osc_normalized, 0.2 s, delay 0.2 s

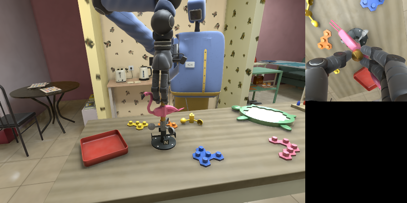R 770 -202 206, 0 0 -100, 99 -16 0, 17, tips 0 -20 177, 15 19 178, -15 19 178. Camera 1355 -154 403, -93 -14 -34, -14 99 -4

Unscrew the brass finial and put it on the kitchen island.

[0.007, -0.010, 0.000, -0.004, 0.000, 0.573, 0.98, 0.000, 0.000, 0.000, 0.000, -0.012, -0.005, 0.000, 0.000, 0.000]
